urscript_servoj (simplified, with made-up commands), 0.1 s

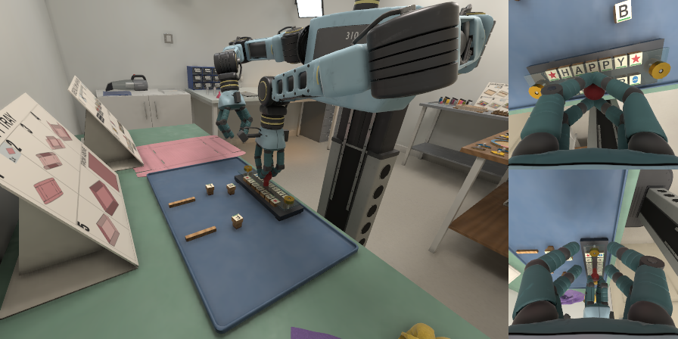R joints 70 79 -84 137 -91 67 55, 330 -184 143, 0 34 -94, -100 0 0, 35, tips 19 -25 131, 19 26 131, -19 25 131, -19 -25 131. L joints 85 19 -107 115 -102 75 -2, 326 5 82, 1 0 -100, -19 -98 0, 0, tips 20 4 129, 19 -5 130, -19 -4 129, -19 6 129. Torso joints 727. Base. Camera 671 471 374, -49 -75 -44, -85 52 6
right: servoj([1.2284, 1.3819, -1.4705, 2.3912, -1.5958, 1.1648, 0.9686])
right: rq_move(176)
right: set_thumb([0.019, -0.025, 0.131])
right: set_index([0.019, 0.026, 0.131])
right: set_middle([-0.019, 0.025, 0.131])
right: set_ring([-0.019, -0.025, 0.131])
left: servoj([1.4904, 0.3277, -1.8653, 2.0044, -1.7885, 1.3174, -0.0410])
left: rq_move(255)
left: set_thumb([0.020, 0.004, 0.129])
left: set_index([0.019, -0.005, 0.130])
left: set_middle([-0.019, -0.004, 0.129])
left: set_ring([-0.019, 0.006, 0.129])
set_torso([0.727])
set_base([0.000, 0.000, 0.0000])

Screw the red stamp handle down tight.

right: servoj([1.2285, 1.3838, -1.4703, 2.3929, -1.5954, 1.1647, 0.9684])
right: set_thumb([0.019, -0.024, 0.131])
right: set_middle([-0.019, 0.024, 0.131])
left: servoj([1.5088, 0.3203, -1.8822, 2.0043, -1.7772, 1.2987, -0.3667])
left: set_thumb([0.019, -0.018, 0.114])
left: set_index([0.019, 0.029, 0.102])
left: set_middle([-0.019, 0.029, 0.103])
left: set_ring([-0.019, -0.027, 0.104])
set_base([0.000, 0.000, -0.0003])
